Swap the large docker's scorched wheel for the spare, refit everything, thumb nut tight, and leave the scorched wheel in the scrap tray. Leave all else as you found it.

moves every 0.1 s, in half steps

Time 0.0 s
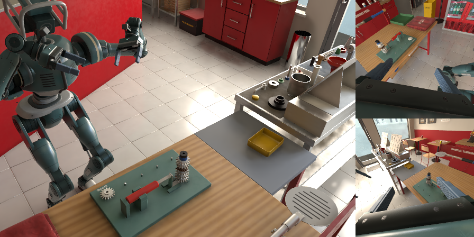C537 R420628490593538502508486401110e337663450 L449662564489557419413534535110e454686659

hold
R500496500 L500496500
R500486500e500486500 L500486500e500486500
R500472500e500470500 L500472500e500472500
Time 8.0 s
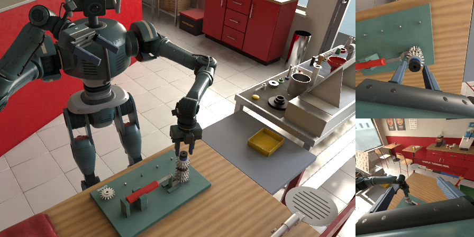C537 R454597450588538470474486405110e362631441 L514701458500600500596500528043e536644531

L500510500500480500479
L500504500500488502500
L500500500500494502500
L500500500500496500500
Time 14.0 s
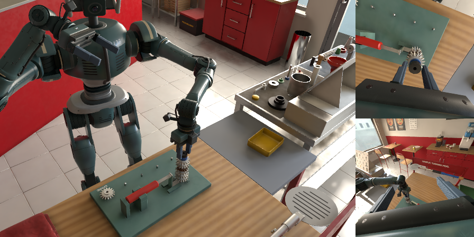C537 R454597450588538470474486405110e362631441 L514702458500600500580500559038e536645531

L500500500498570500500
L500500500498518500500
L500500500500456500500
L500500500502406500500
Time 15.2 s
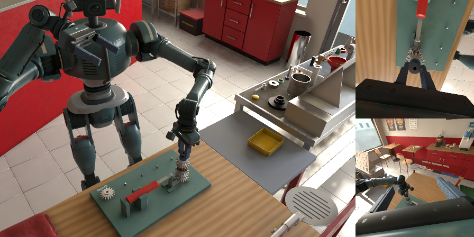C537 R454597450588538470474486405110e362631441 L514702458500600500437500577029e536648531

L500500498500382502500
L500500498502380502500
L500500500502382502500
L498500500500382502500
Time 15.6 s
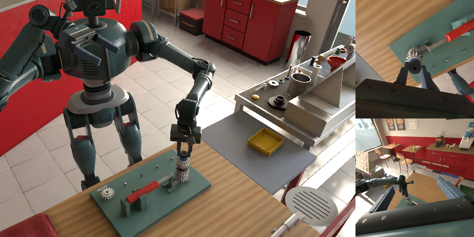C537 R454597450588538470474486405110e362631441 L514702458501600500400501499029e535649531

L498500500500382502500
L500500500501380504500
L500500500501382504500
L500500500500380502500
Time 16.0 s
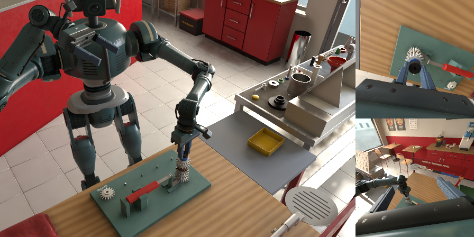C537 R454597450588538470474486405110e362631441 L514702458500600500438500422029e535651531

L500500500502380502500
L500500500500380502500
L502500502500382502500
L502500502500380502500
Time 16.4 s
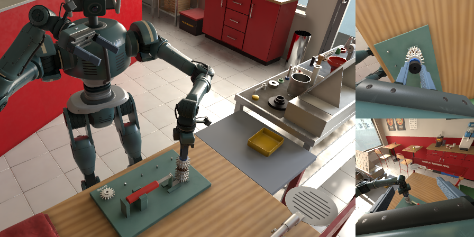C537 R454597450588538470474486405110e362631441 L514702458500600500523500403029e534653531

L502500500500382502500
L500500500502390502500
L502500502502430502500
L500500502500474500500
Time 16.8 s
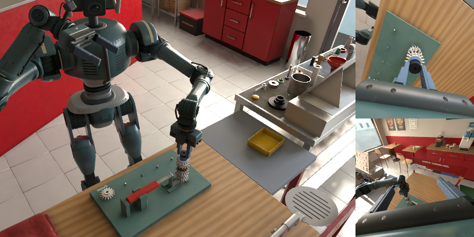C537 R454597450588538470474486405110e362631441 L514701458500600500582500443029e533656531

hold
hold
L502500500500506500510
L502500500500520500500
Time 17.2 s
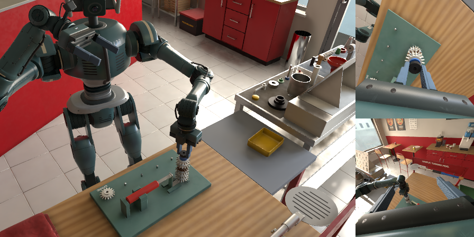C537 R454597450588538470474486405110e362631441 L514702458501600500583499444033e533656531

L500500500500558500500
L498500500500596500500
L500500500500614498500
L500500500500616498500
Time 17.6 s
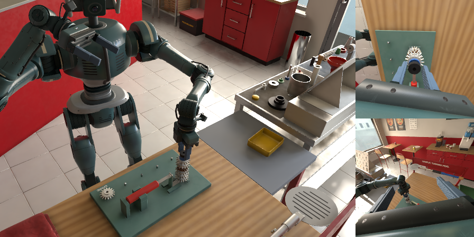C537 R454597450588538470474486405110e362631441 L514702458500600500535500406039e534654531

L500500500498618498500
L500500500498616498500
L500500500500616498500
L498500500500618498500
